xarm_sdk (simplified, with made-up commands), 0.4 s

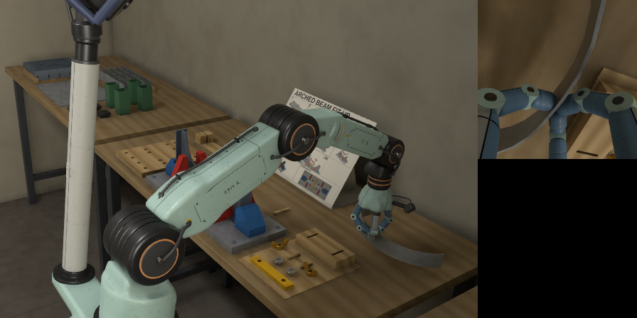R 646 22 925, 0 1 -100, -98 19 1, 1, tips 0 -9 132, 3 5 131, -8 5 131. Base. Camera -413 -840 1706, 53 75 -40, 82 -57 4
arm.set_servo_cartesian([646.3, 22.2, 925.1, 179.7, 0.3, -100.9])
arm.set_gripper_position(4)
arm.move_thumb(0.0, -9.5, 132.4)
arm.move_index(2.9, 5.2, 131.1)
arm.move_middle(-8.0, 5.2, 130.7)
base.move(0.0, 0.0, 0.0)

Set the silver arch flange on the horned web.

arm.set_servo_cartesian([646.8, 22.2, 932.4, 179.9, 0.3, -100.9])
arm.set_gripper_position(85)
arm.move_thumb(0.0, 9.5, 115.9)
arm.move_index(-17.9, -10.7, 105.8)
arm.move_middle(13.5, -7.5, 108.1)
base.move(0.0, 0.1, 0.0)
